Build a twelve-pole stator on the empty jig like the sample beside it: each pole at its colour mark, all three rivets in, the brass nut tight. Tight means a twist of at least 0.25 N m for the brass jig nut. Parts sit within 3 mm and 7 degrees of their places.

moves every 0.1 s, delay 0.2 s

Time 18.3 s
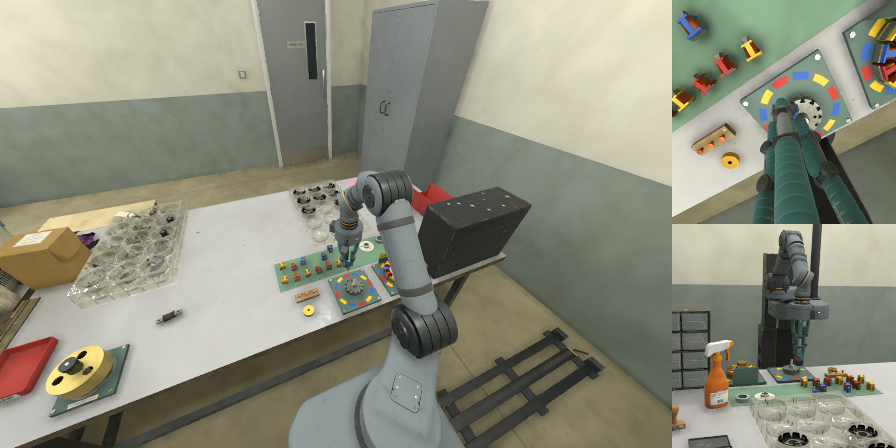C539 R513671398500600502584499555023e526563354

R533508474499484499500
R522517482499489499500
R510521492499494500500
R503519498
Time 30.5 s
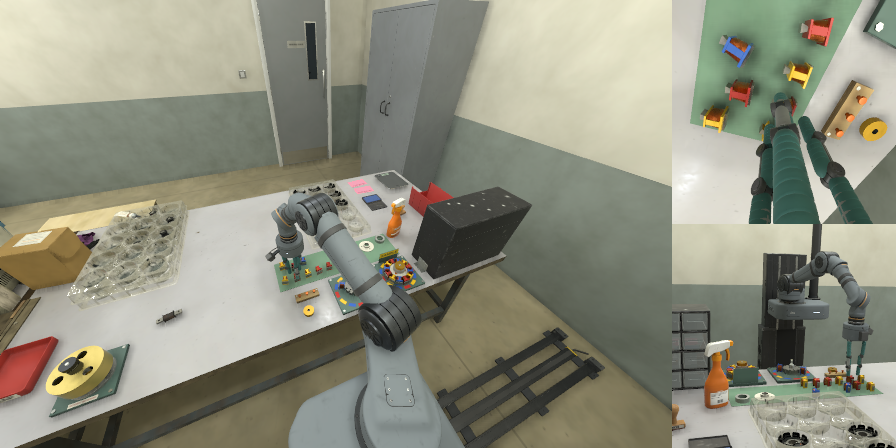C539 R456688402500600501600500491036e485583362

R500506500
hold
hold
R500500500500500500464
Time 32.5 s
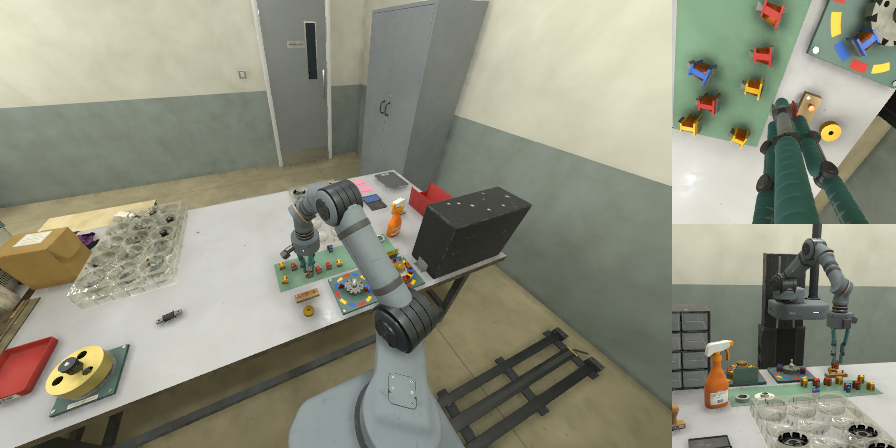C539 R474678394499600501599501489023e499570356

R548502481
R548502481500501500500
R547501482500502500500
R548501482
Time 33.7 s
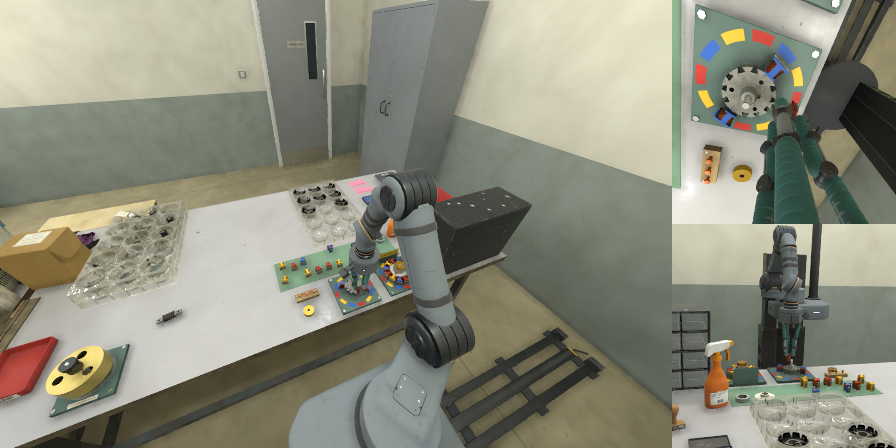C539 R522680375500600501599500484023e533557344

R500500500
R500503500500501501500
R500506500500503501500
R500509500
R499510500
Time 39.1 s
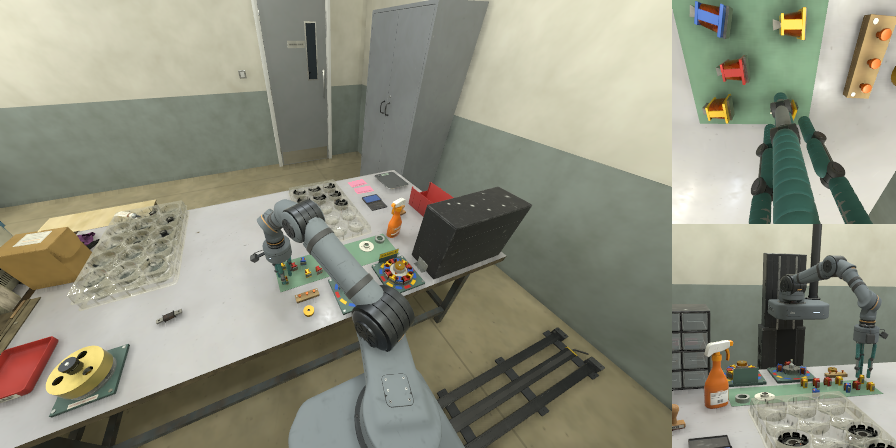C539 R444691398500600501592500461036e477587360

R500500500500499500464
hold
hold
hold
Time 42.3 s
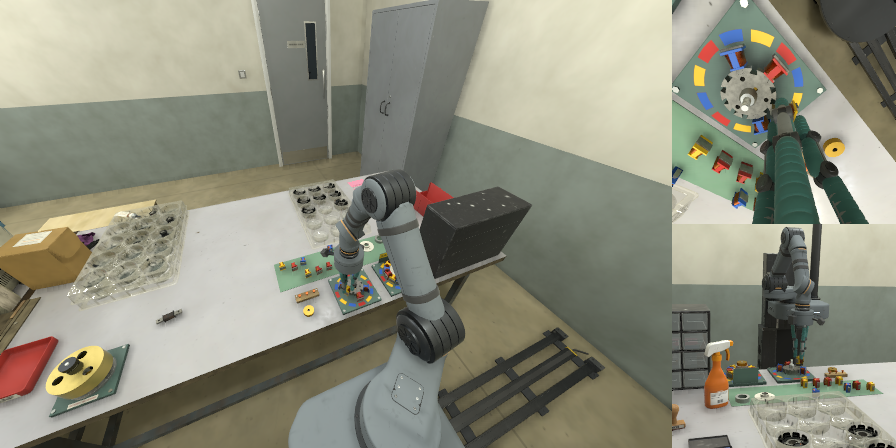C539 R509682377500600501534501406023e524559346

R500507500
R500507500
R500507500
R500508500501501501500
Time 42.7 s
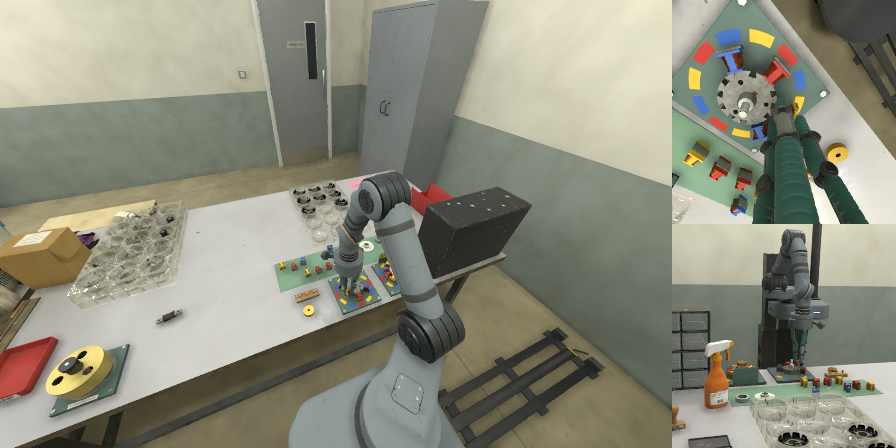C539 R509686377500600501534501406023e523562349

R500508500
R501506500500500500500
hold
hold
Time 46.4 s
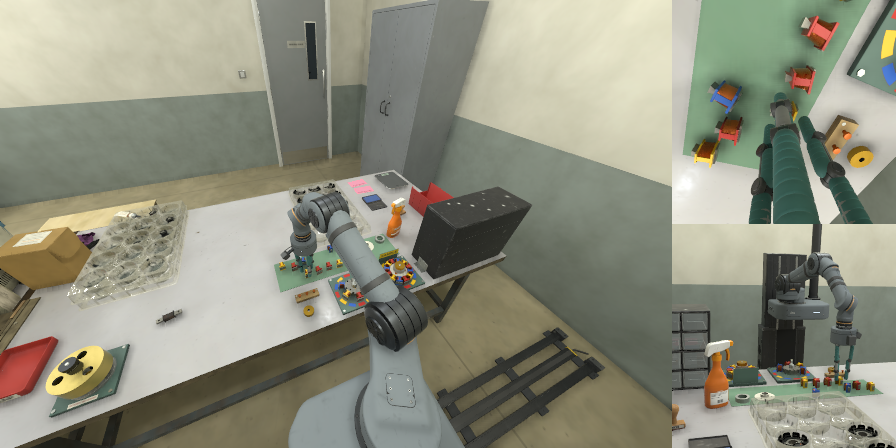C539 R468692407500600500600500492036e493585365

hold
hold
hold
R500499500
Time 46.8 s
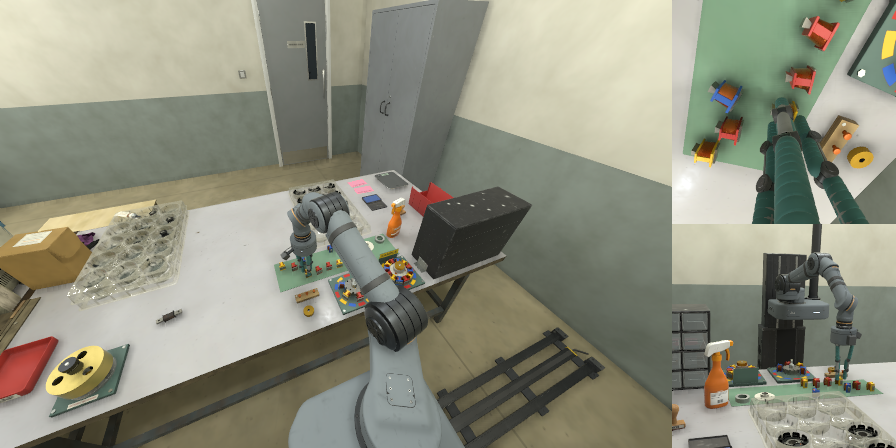C539 R468692407500600501600500492023e493584365

R500491500
R501482500500499500500
R508471499500493500500
R516466497500484500500
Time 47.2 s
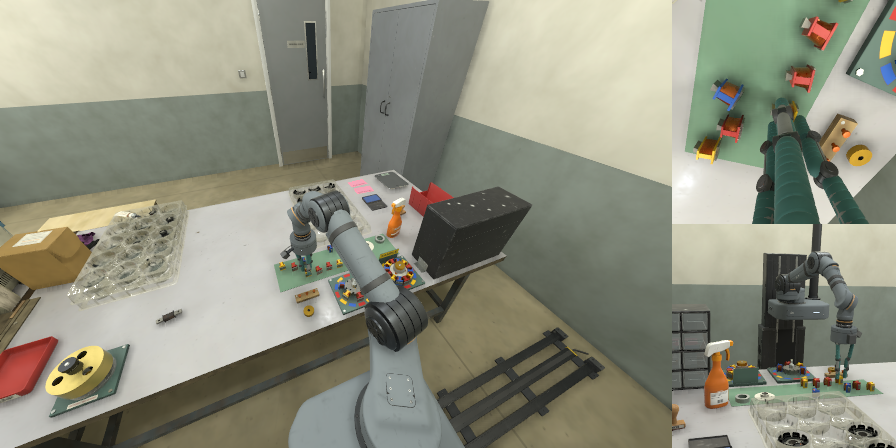C539 R468688407500600501600500492023e494582364

R530476495499470500500e528481491
R542491493499459499500
R549499492499454500500
R548501492499453500500
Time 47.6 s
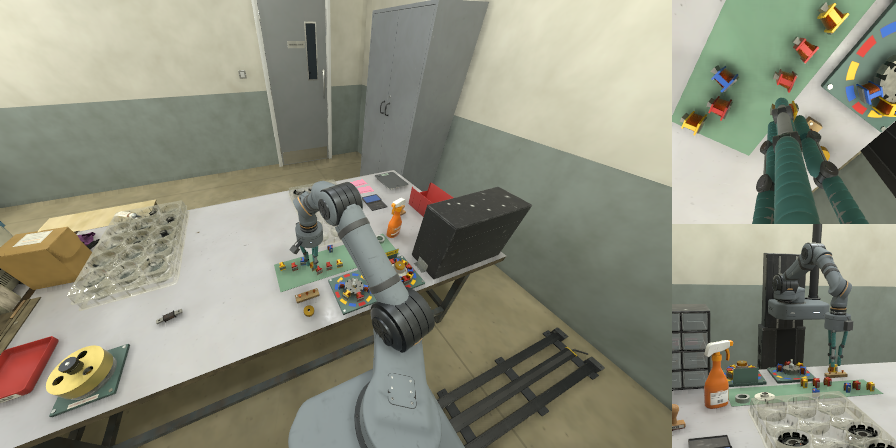C539 R477678405500600501597500525023e501575361

R548502492499452500500
R547502492499452499500
R547502492500452499500
R547502492500453500500
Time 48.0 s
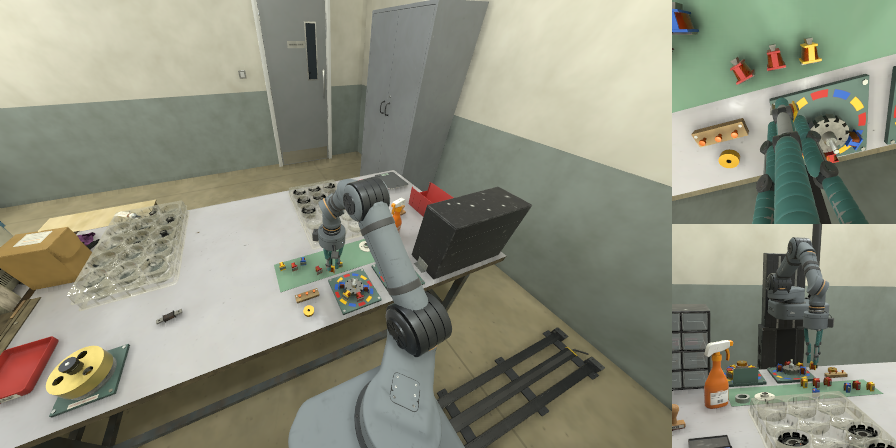C539 R498679401499600501558500581023e515570359

R546502492499454500500
R543501493499457499500
R533501495500466499500
R522501496500477500500
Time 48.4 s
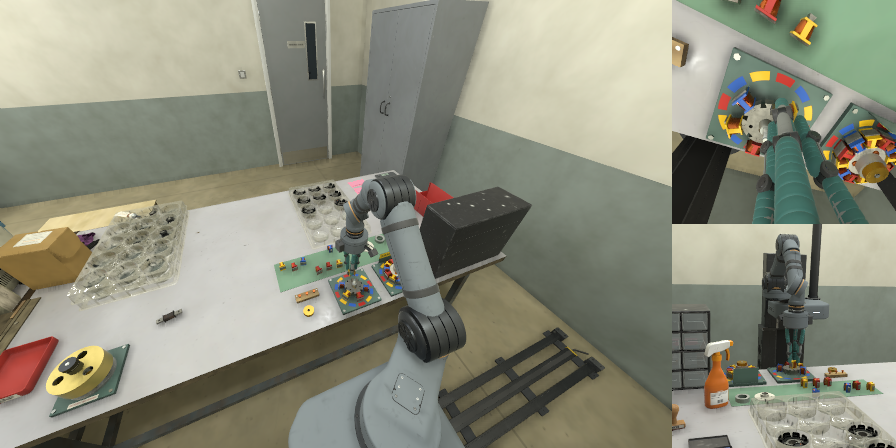C539 R519680397499600501486499599023e531566355

R510500498500488500500
hold
R500500500500500499500
hold
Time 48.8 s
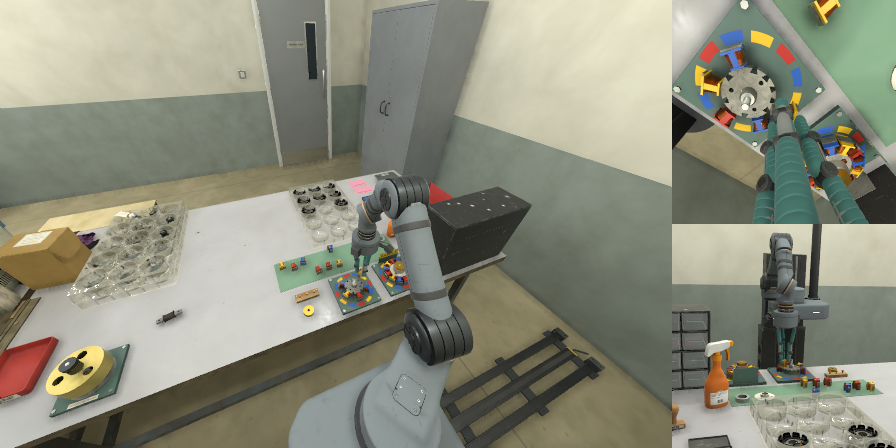C539 R525680396499600501465499594023e535566355

hold
R500503500500499500500
R500506500500498500500
R500508500
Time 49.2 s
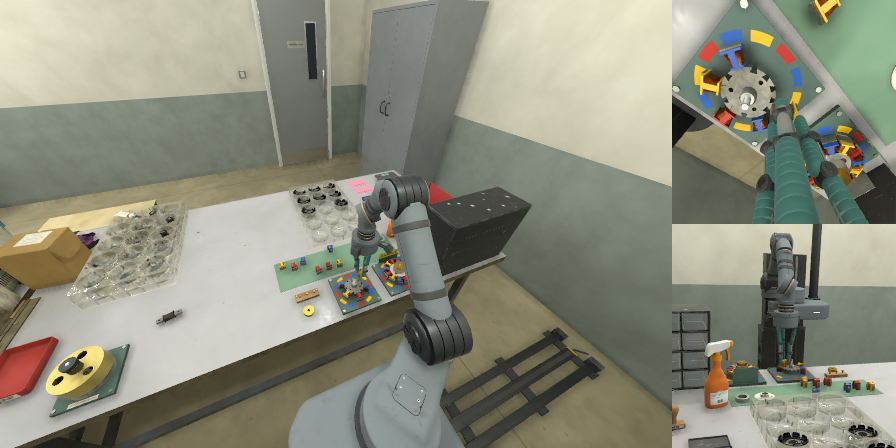C539 R525681396500600501465499594023e535566355

R500509500
R500508500
R500507499
R500507499
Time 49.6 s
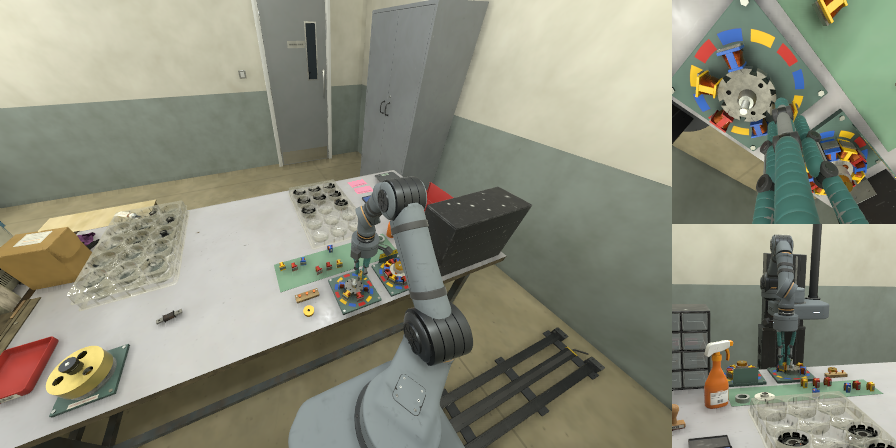C539 R526684396500600500464500593023e535568356

R500507500500499500500
R500508501
R500509500
hold
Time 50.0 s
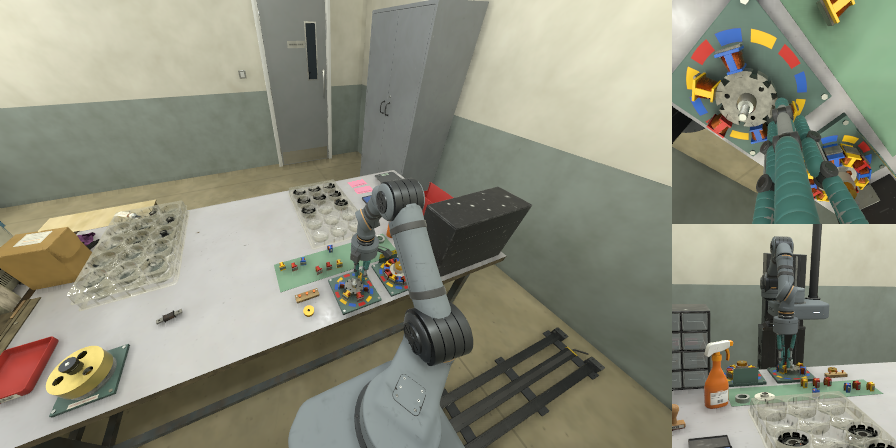C539 R525687396500600500463500593023e535570357

R500501500
hold
R500500500
R500500500500500500510
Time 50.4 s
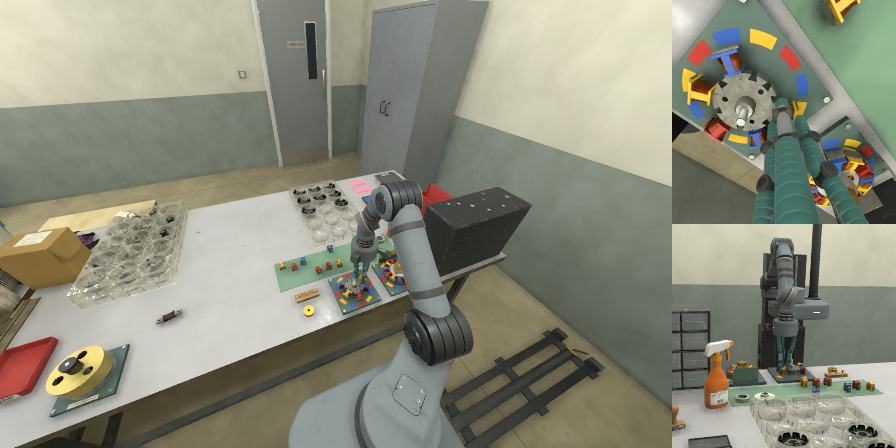C539 R525689396500600500463499593023e534571359

R500500500500500500508
hold
hold
R499499500
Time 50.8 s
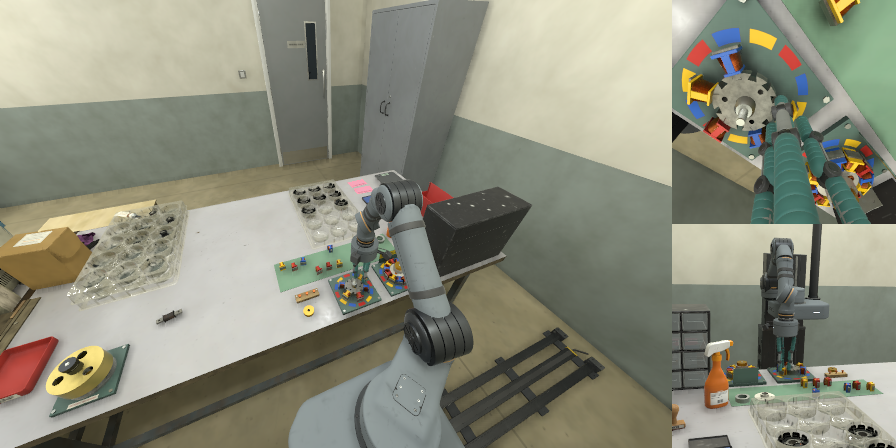C539 R525689396500600500463499593031e534571359

R496492502
R491487505500500500505
R478490513500502500500
R464497520500503500500
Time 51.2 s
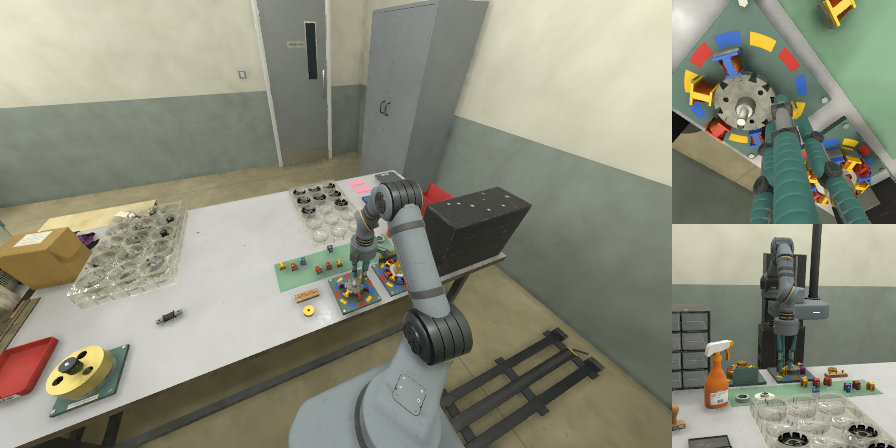C539 R524687397500600501463499593031e534570358

R455502525500504499500e469518514
R452504527500504499500
R453505526500504500500
R457505525501503501500
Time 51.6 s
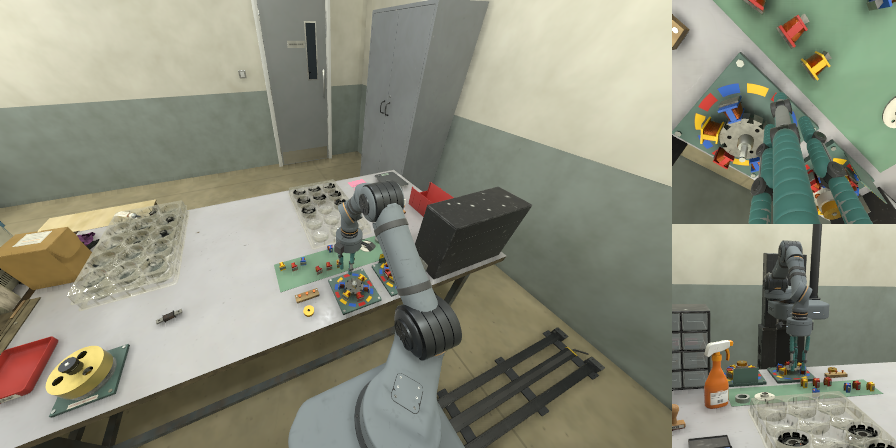C539 R509686406500600500468500595036e525573362

R466504520501503501500
R478503513
R490501506501501500500
R497500502
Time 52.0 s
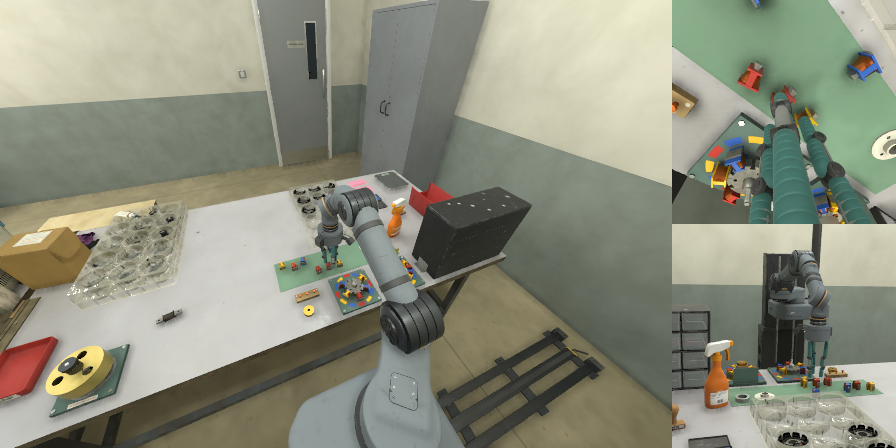C539 R493687415500600500472500596036e512583368

hold
hold
R500504500
R499508500500499500500
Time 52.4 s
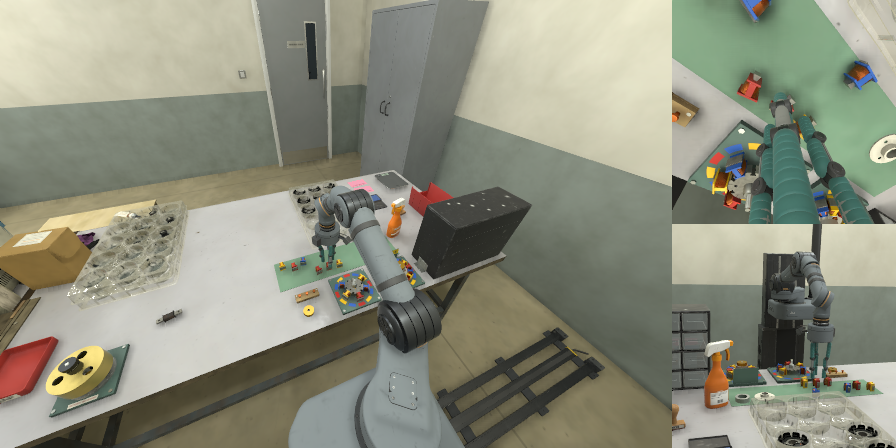C539 R491688416500600500473500596036e510584369

R499509500
R500508501500499500500
R500506500
R500502500500500500464
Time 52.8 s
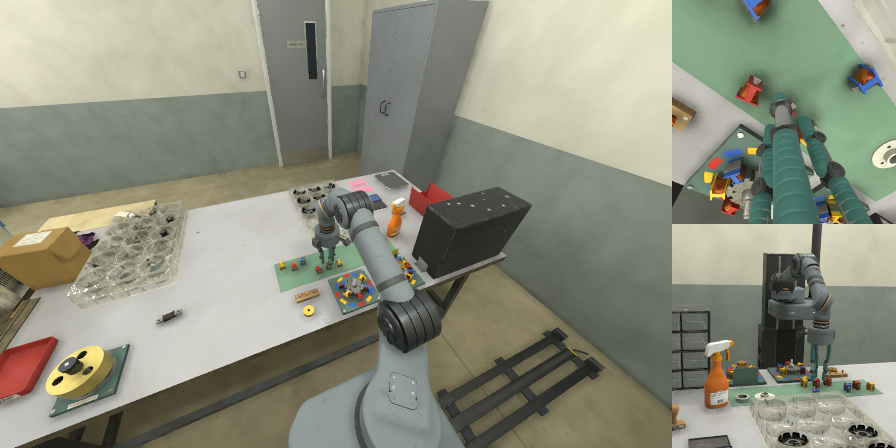C539 R491691416500600500472500596036e509586370

hold
hold
hold
hold
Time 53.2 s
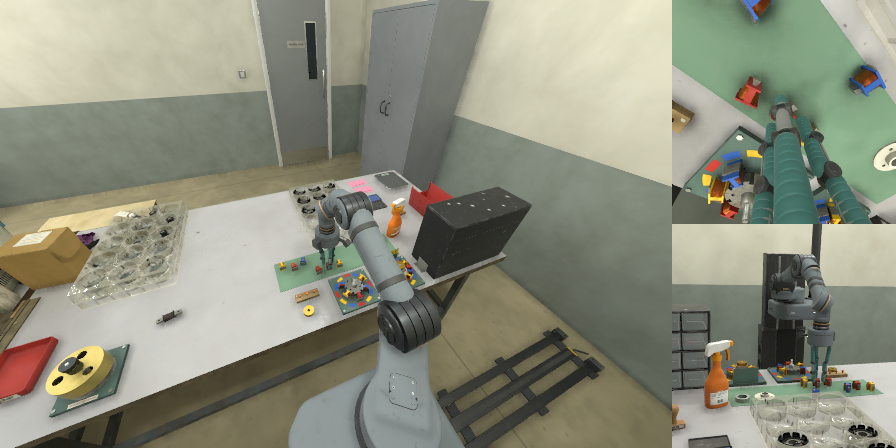C539 R491692416500600500472500596026e509587370

hold
R500499500
R500492500
R500482500500501500500
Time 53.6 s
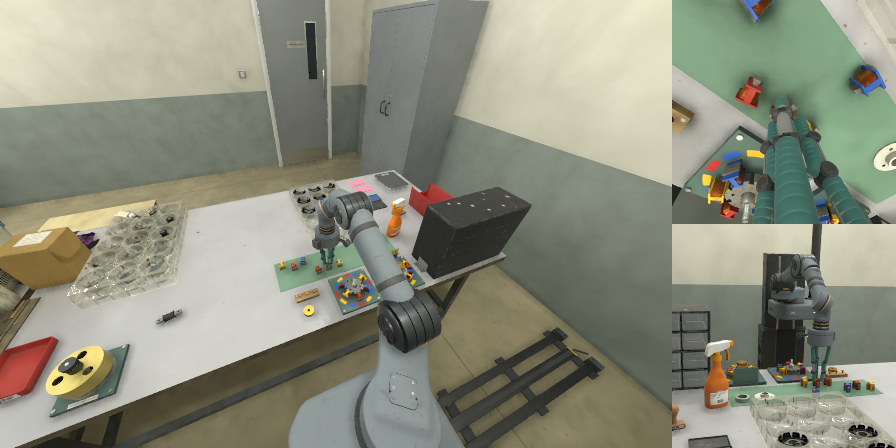C539 R491692416500600500472500596023e509587370

R503473498500509500500
R505470496500520500500
R509477493500533500500
R511489491500542500500
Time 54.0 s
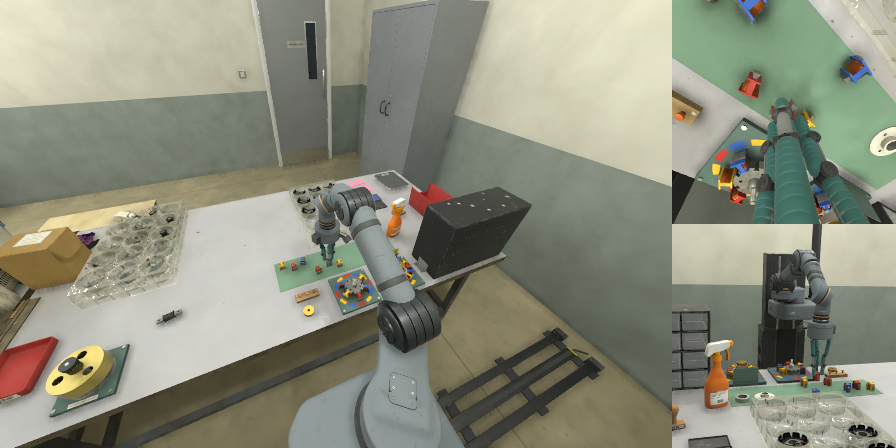C539 R492683416500600501481499598023e510582368

R512496491500546500500
R512498491499547500500
R512500490499547500500e510495495
R512500491500547500500
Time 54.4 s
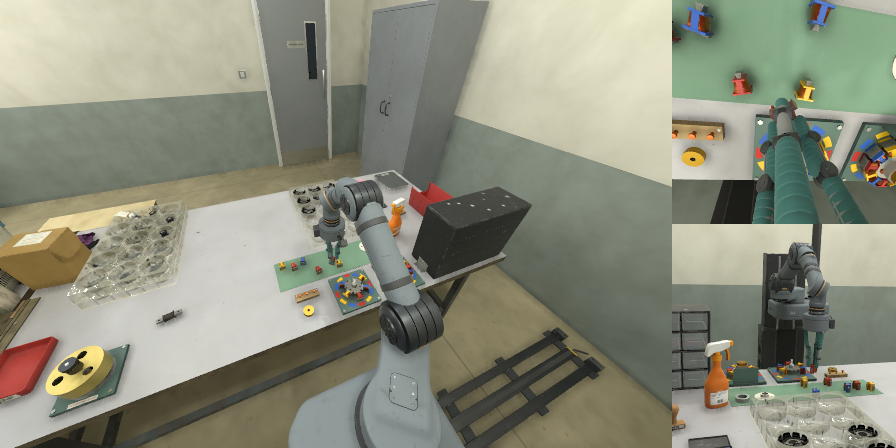C539 R497678412500600501549500587023e514574364

R512501490500547500500
R512501490500548500500
R512501491500548500500
R512501491500548500500
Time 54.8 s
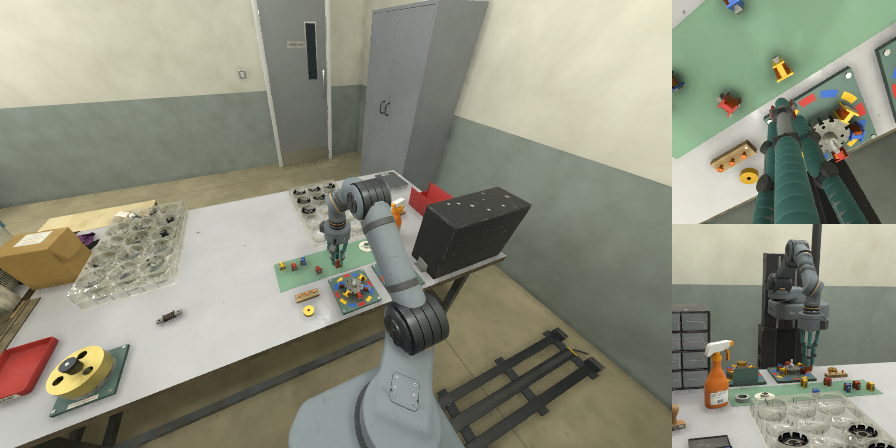C539 R501679408500600500590500543023e517572363

R513500491500547500500
R512500490500547500500
R512501490500547500500
R512501490500547500500
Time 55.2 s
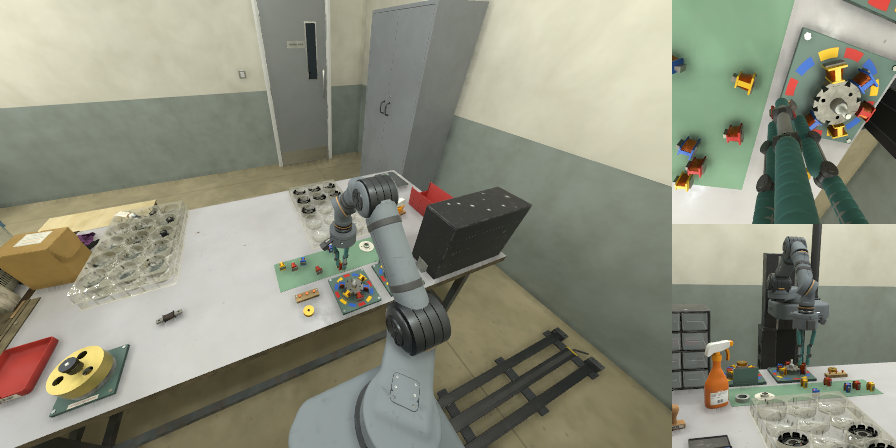C539 R506679404500600501597500475023e521569361

R512501491500546500500
R511501492500543500500
R508501493499533500500
R506500495500522500500
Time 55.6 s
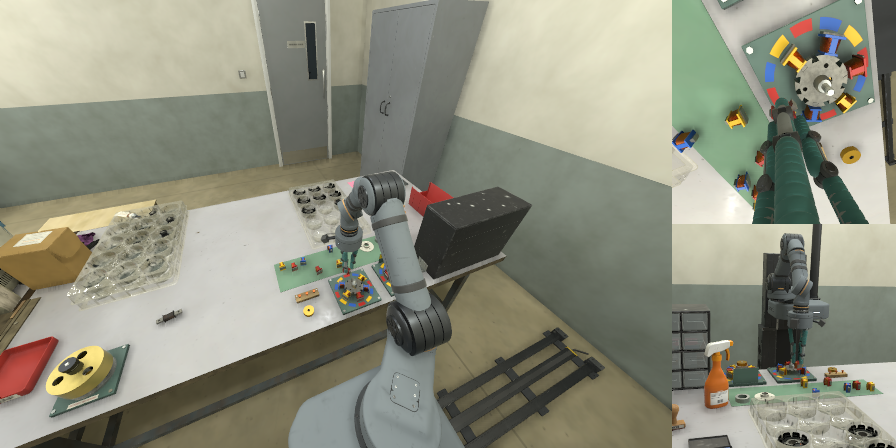C539 R511680400500600501559501419023e524566359

R503500498500511499500
R501500499500504499500
hold
hold
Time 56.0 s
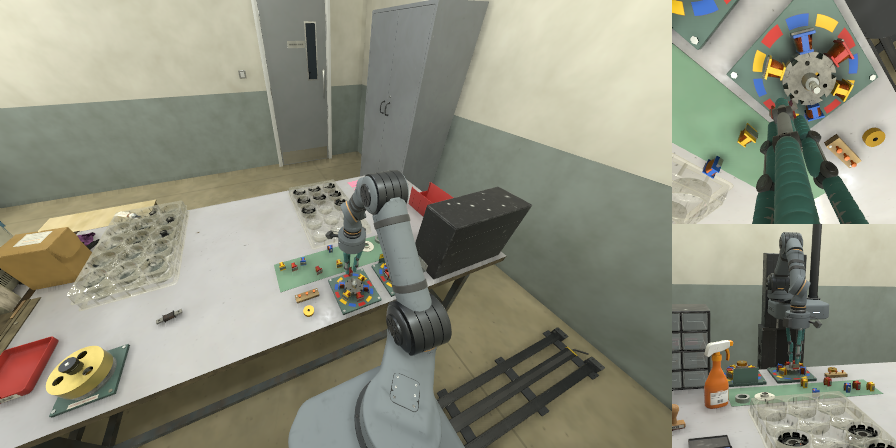C539 R513680398500600501534500406023e525565358

R499502500500501500500
R499506500501503500500
R499509500e501506501
R500510500
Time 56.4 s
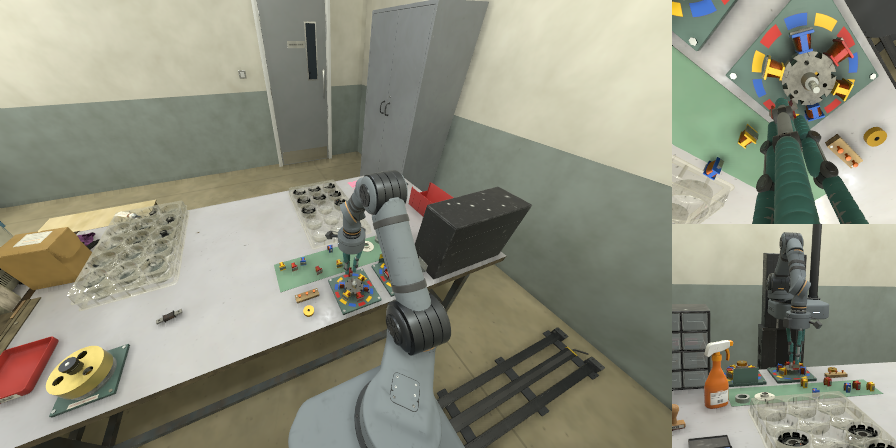C539 R513681398500600501533501405023e524565358

R501508500
R500507500
R500507499
R500507499500499500500
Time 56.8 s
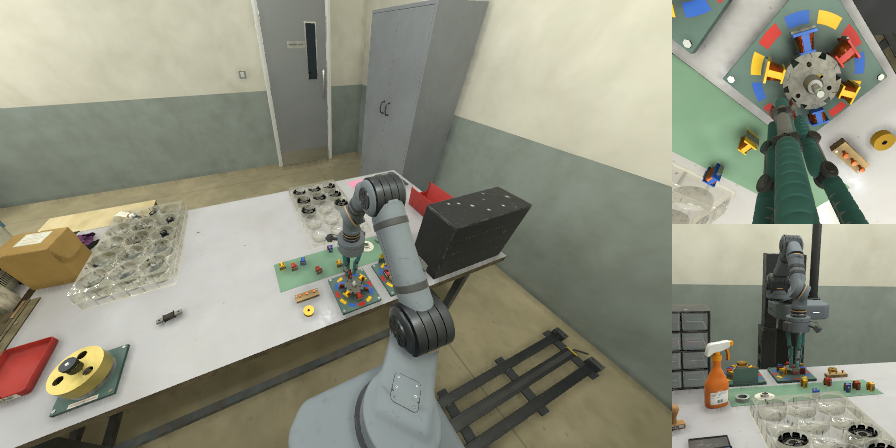C539 R513685398500600501531501405023e524568359

R500508499
R499509500500498500500
hold
hold
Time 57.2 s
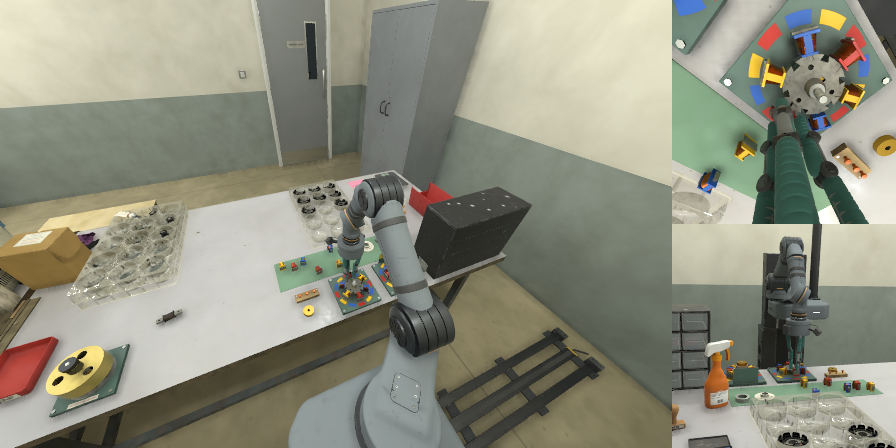C539 R513689398500600501533501406023e524570361

hold
R500500499
hold
R500500500500500500510
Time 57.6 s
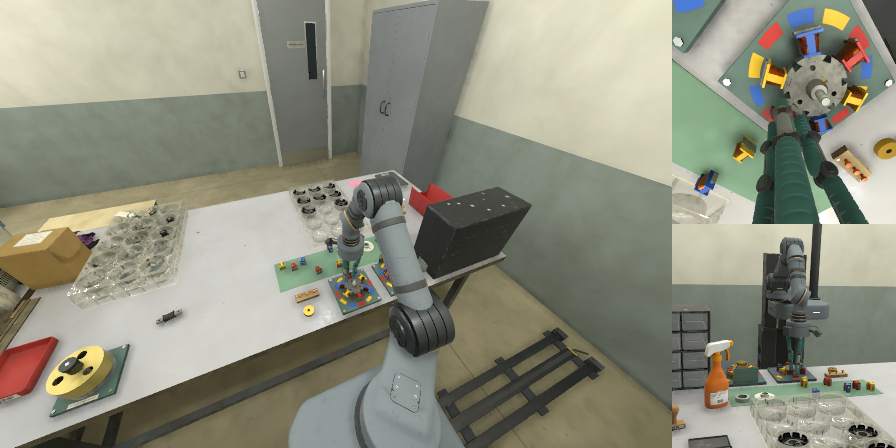C539 R513689398500600501534501406023e524570361

R500500500500500500508
hold
hold
R500499501
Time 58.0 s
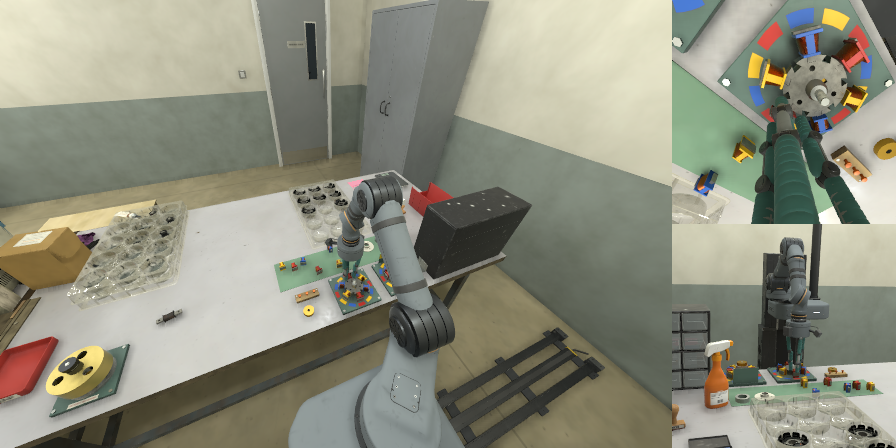C539 R513689398500600501534501406031e524570361

R500493502500498500500
R498488505500494500500
R493490513500482500500
R489495523499471500505
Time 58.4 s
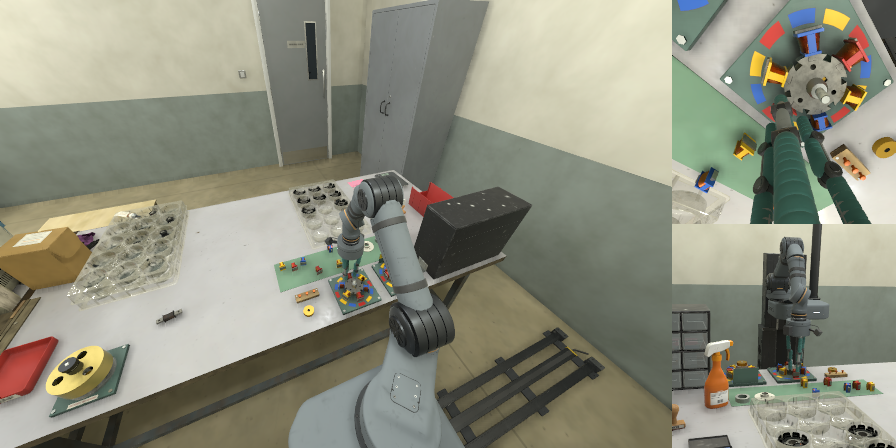C539 R513687399500600502537501407031e524569361

R486501529499463500500
R485505531500460500500
R485505529500461500500
R487504527500464500500
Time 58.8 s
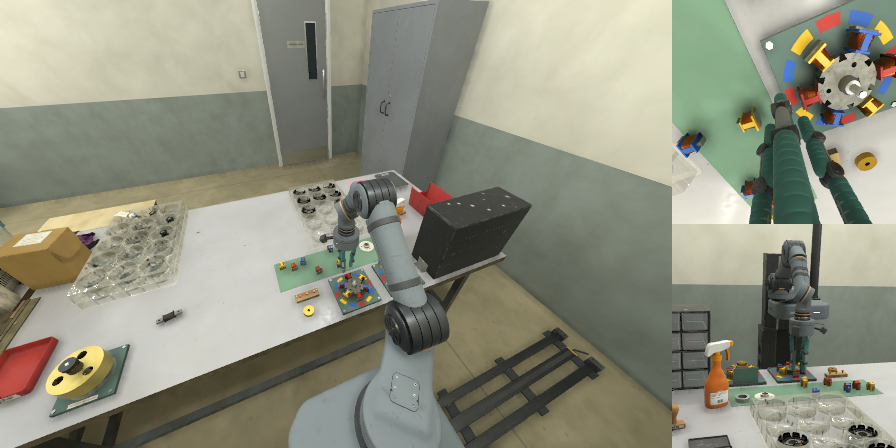C539 R508686408500600500572500431036e522573364

R490504521500472500500
R494503514501482501500
R498501507501491501500
hold
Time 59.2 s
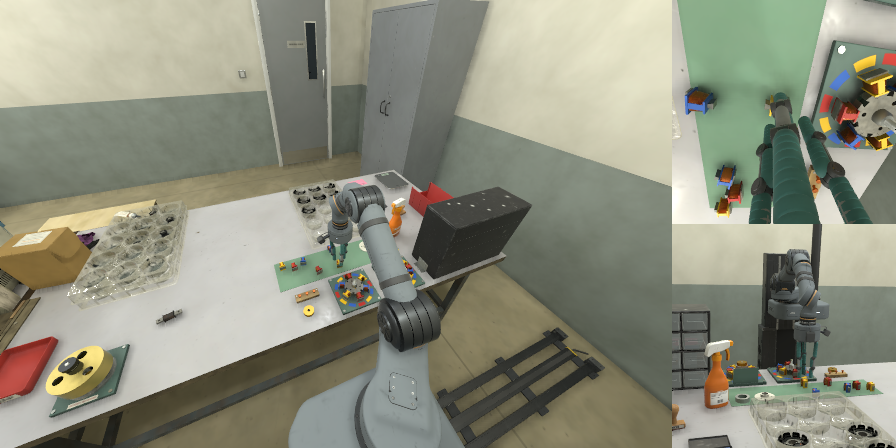C539 R503688418500600500596500471036e517582371

hold
R499500500
hold
R500504500
R500508500
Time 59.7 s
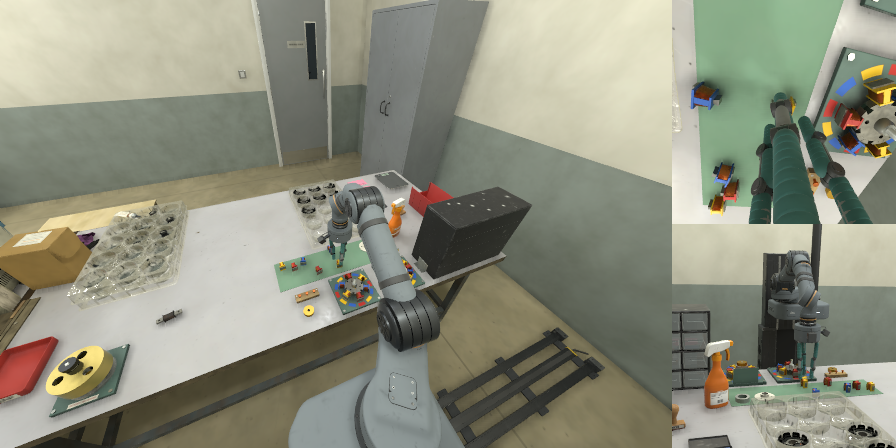C539 R503688420499600500597501476036e517583371

R499510500
R499508500
R499505500
hold
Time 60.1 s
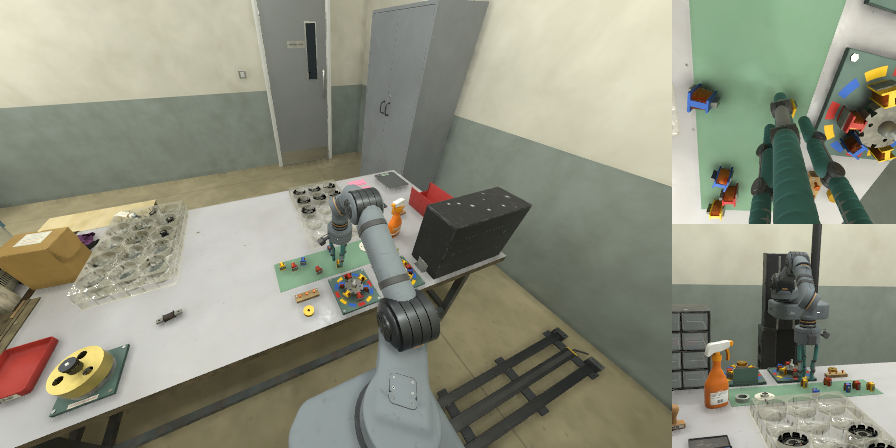C539 R503690420499600500597501476036e516585372

hold
R500500500500500500464
hold
hold
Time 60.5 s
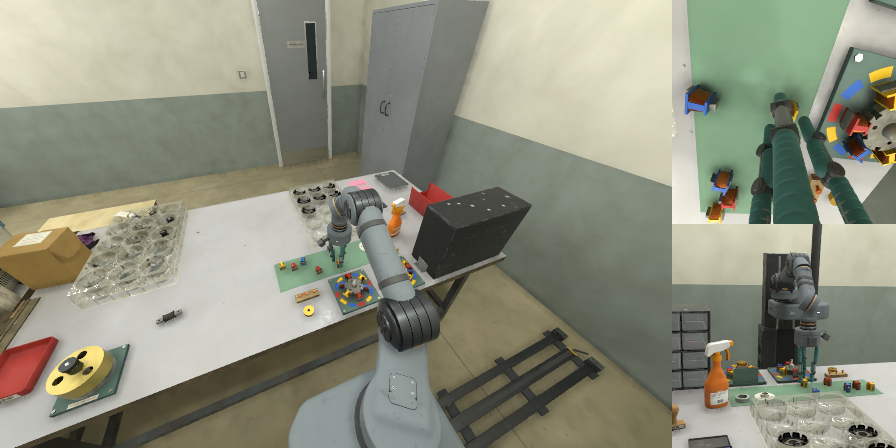C539 R503692420499600500597501476036e516585372

hold
hold
hold
hold
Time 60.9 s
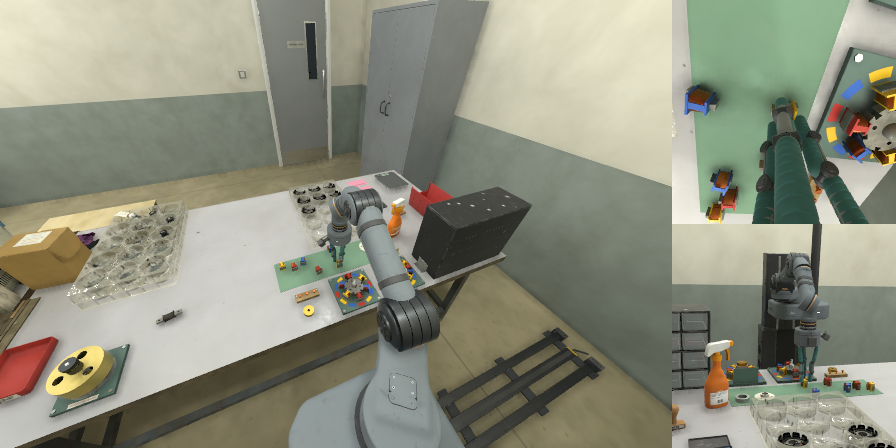C539 R503692420499600500597501476023e516585372

hold
R500498500
R500491500
R500481500
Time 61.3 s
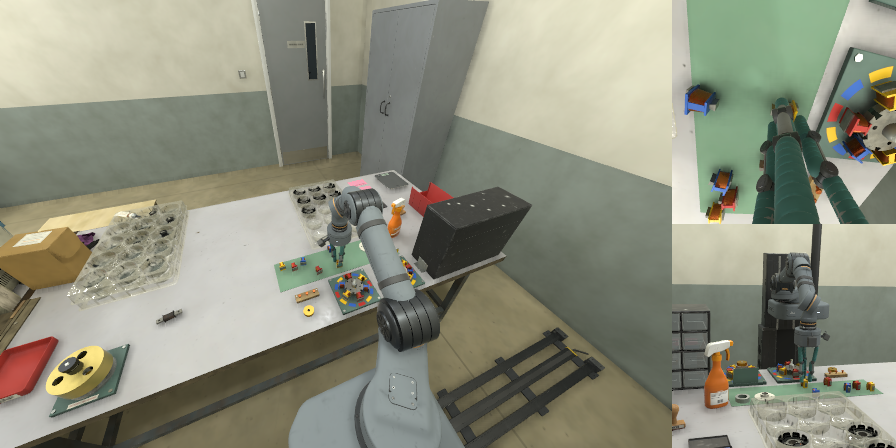C539 R503692420499600500597501476023e516585372

R500467500
R502458498500499499500
R509461486500494499500
R517471472500488500500
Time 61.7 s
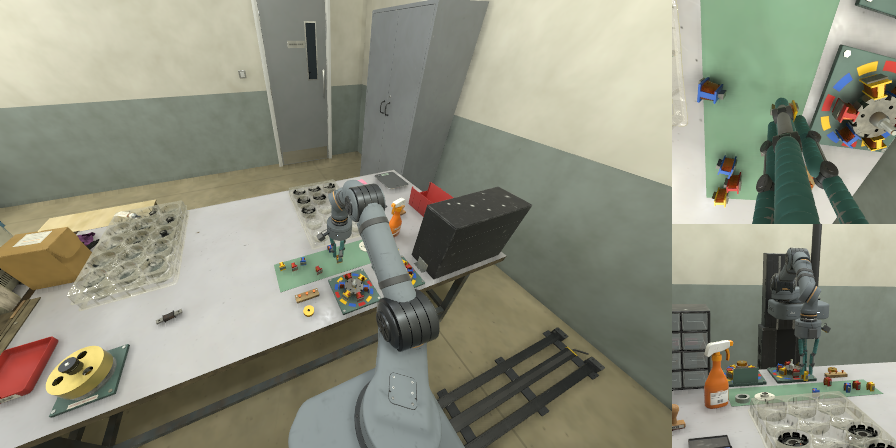C539 R503681420499600501597501476023e517581370

R525484461499484500500e524471472
R528494455499482500500e526476471
R528499454499480500500
R528500453498480500500
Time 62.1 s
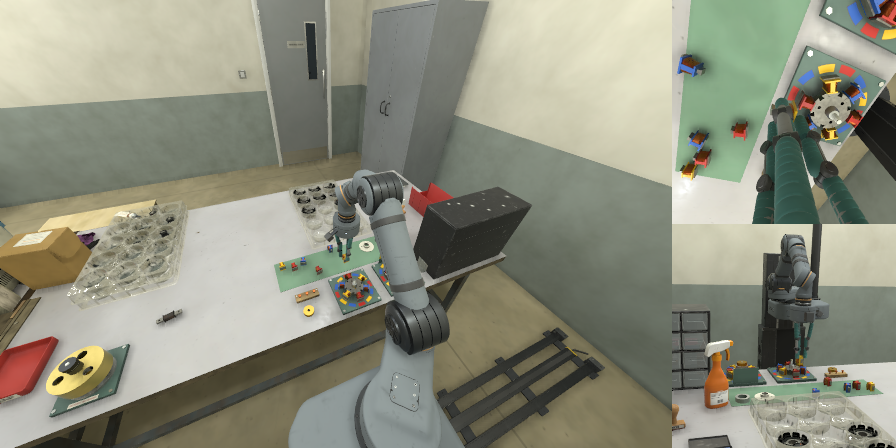C539 R510671407500600502600500494023e523567360

R528500454498481500500
R527502455499481500500
R522509465499485500500
R514517477499491500500
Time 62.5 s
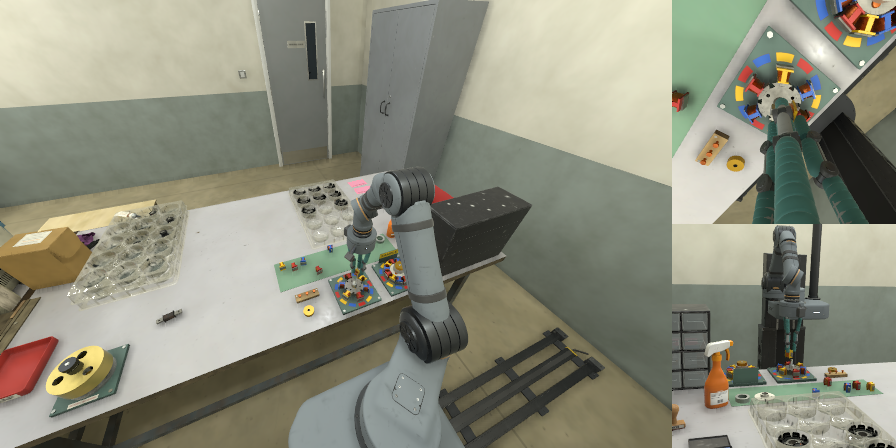C539 R522671387499600502597500523023e533558347

R507521489499495499500
R501519497
R500511500499500500500
hold
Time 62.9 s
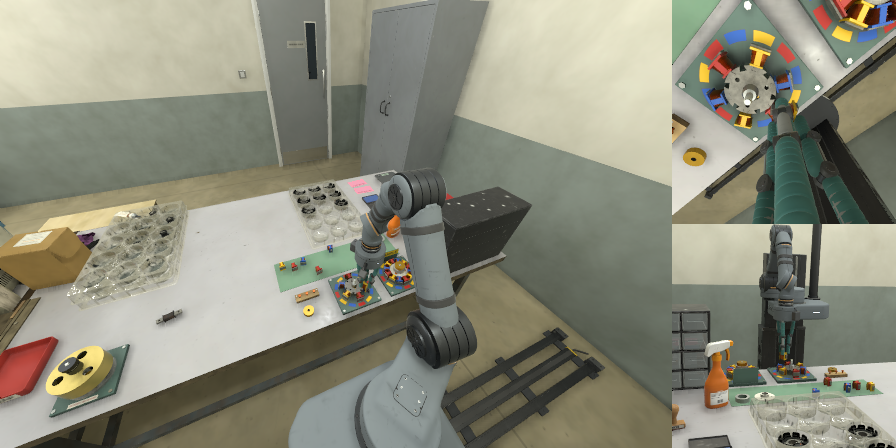C539 R527678378500600501593500536023e537557343

hold
hold
R500504500500502500500
R500508500500503500500
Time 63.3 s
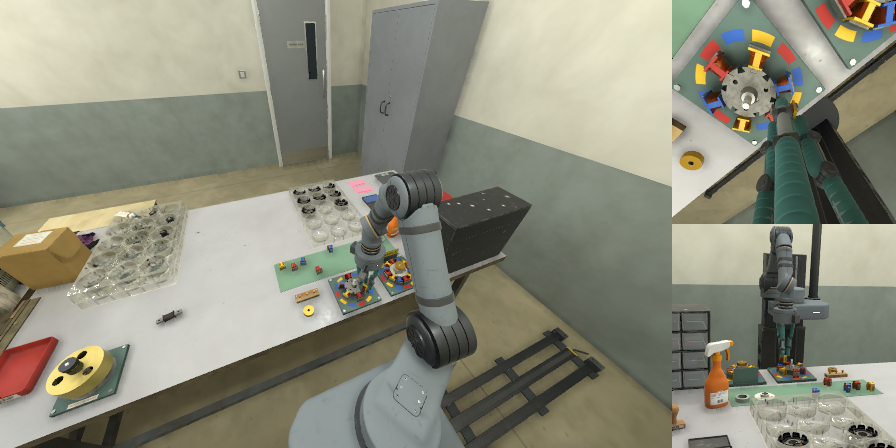C539 R527680379499600500594500535023e536559346

R500510500
R500509500
R500508500
R500507500
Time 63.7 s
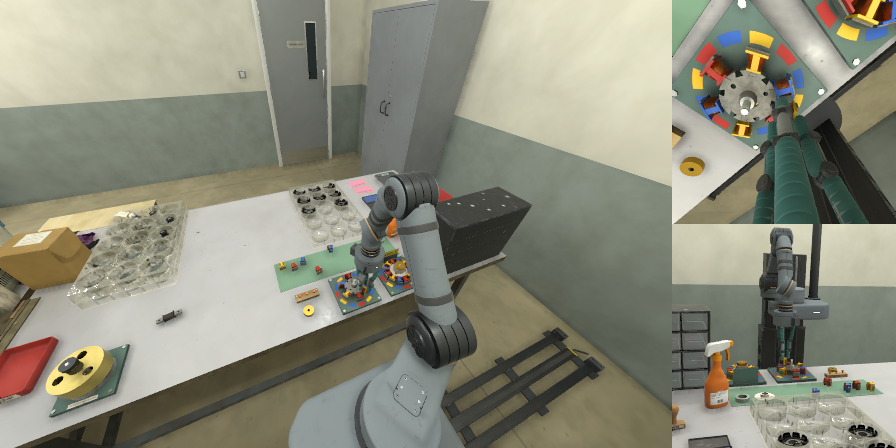C539 R527683379500600500594500533023e536560347

R500508500
R500508500
R500505500
hold
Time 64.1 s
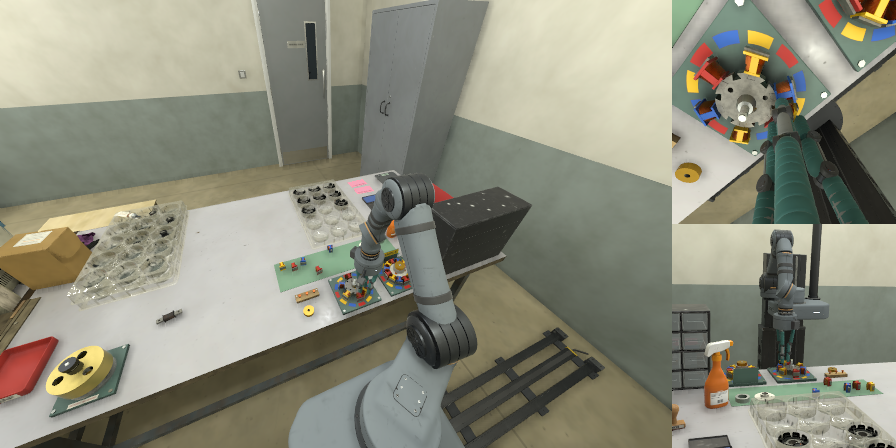C539 R527687379500600500594500533023e535562350

hold
hold
R500500500500500500510
R500500500500500500508
hold
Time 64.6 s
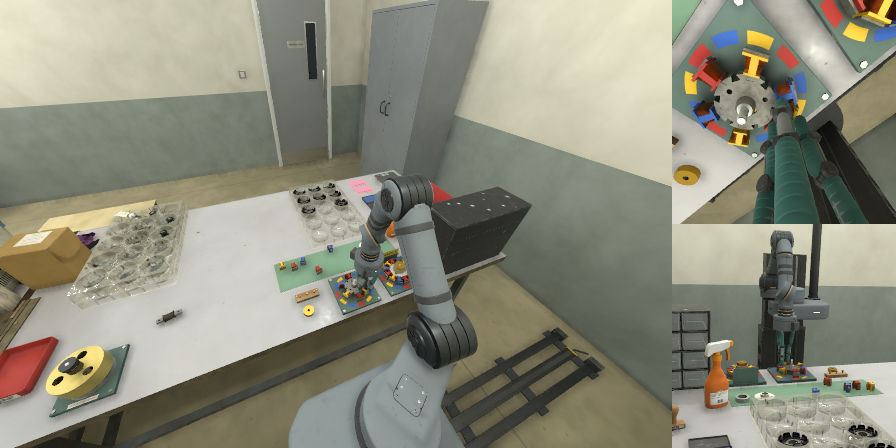C539 R527688379499600500594500533023e535563350

hold
R500495500
R499487500
R493479504500502500500
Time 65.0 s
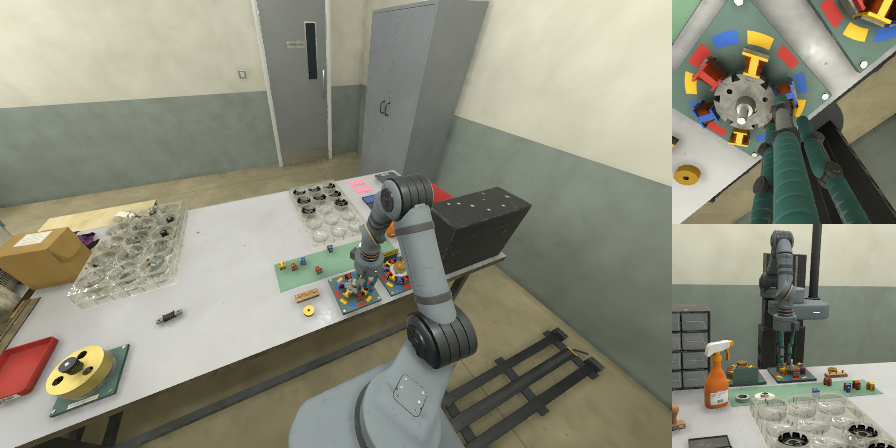C539 R527688379499600500594500533031e535563350

R483474512500506500500
R471479520500510500505
R460490527500513500500
R454498531500515500500
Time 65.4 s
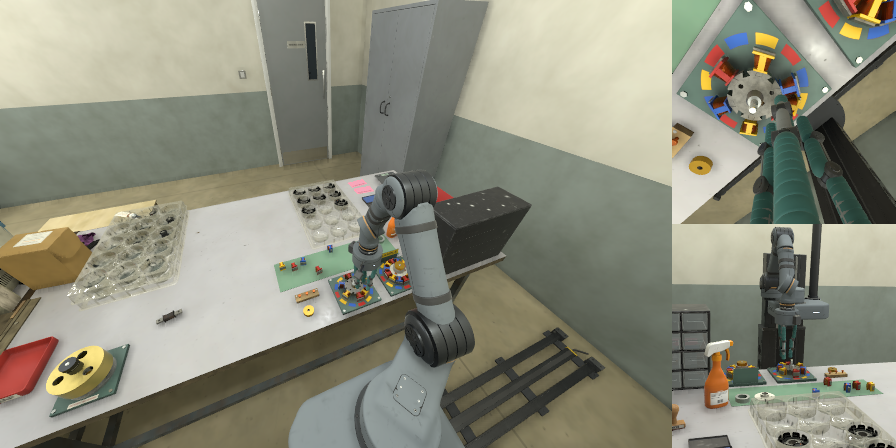C539 R524680381499600501596501529031e534559347

R452501532500516500500
R454501531501516499500
R453500531501516500500
R453500531501516500500
